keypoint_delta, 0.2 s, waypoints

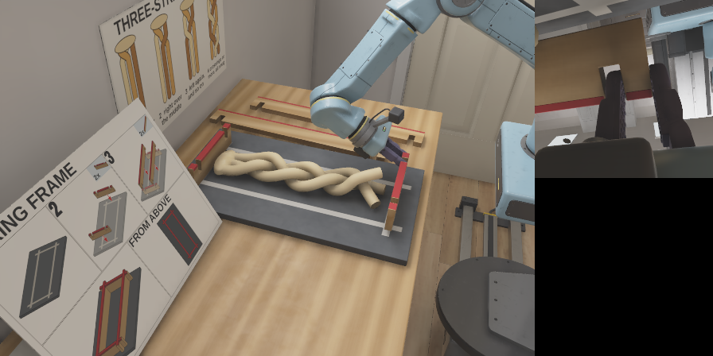R 288 611 843, 80 52 -29, 35 -1 94, 20. Base. Camera 687, 0 62 79, 100 0 0

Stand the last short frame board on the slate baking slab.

R499504500507500518493500482
